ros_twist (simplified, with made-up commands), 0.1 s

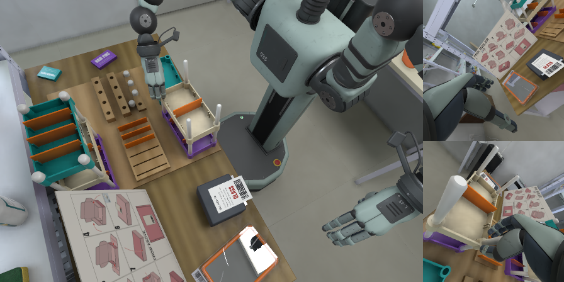R 471 -110 962, -1 -1 -100, 35 94 -1, 25, tips 13 20 104, 18 58 106, 4 57 106, -10 57 102. L 339 448 1118, 0 0 -100, -100 0 0, 81, tips 13 10 103, 18 -89 104, 3 -89 105, -11 -90 102. Base. Camera 631 344 1576, -30 -33 -90, -84 54 8

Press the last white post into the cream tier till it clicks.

right_twist: {linear: {x: 0.000, y: 0.000, z: 0.000}, angular: {x: 0.00, y: 0.00, z: 0.00}}
right_gripper: {position: 0.024}
right_thumb: {thumb_x: 0.000, thumb_y: 0.000, thumb_z: 0.000}
right_index: {index_x: 0.000, index_y: 0.000, index_z: 0.000}
right_middle: {middle_x: 0.000, middle_y: 0.000, middle_z: 0.000}
right_ring: {ring_x: 0.000, ring_y: 0.000, ring_z: 0.000}
left_twist: {linear: {x: 0.000, y: 0.000, z: 0.000}, angular: {x: 0.00, y: 0.00, z: 0.00}}
left_gripper: {position: 0.081}
left_thumb: {thumb_x: 0.000, thumb_y: 0.000, thumb_z: 0.000}
left_index: {index_x: 0.000, index_y: 0.000, index_z: 0.000}
left_middle: {middle_x: 0.000, middle_y: 0.000, middle_z: 0.000}
left_ring: {ring_x: 0.000, ring_y: 0.000, ring_z: 0.000}
cmd_vel: {linear: {x: 0.000, y: 0.000}, angular: {z: 0.00}}
